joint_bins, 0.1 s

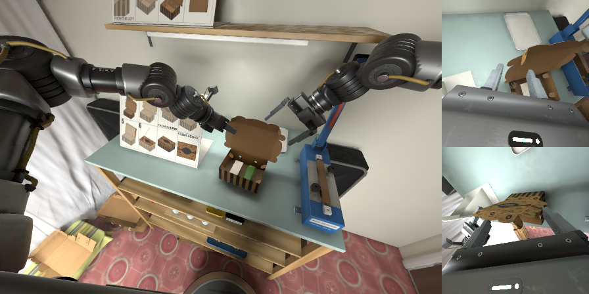R joints 117 40 -108 99 -48 32 7, 565 -154 199, 6 59 -81, -38 -74 -56, 110. L joints 111 27 -109 107 -35 -7 -51, 603 26 165, 43 -58 -70, -72 -69 13, 50. Torso joints 737. Base. Camera 132 8 512, 72 7 -69, 10 -100 0

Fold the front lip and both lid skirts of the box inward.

126 127 127 123 129 135 119 255 127 127 128 127 128 127 128 115 128 128 128 128
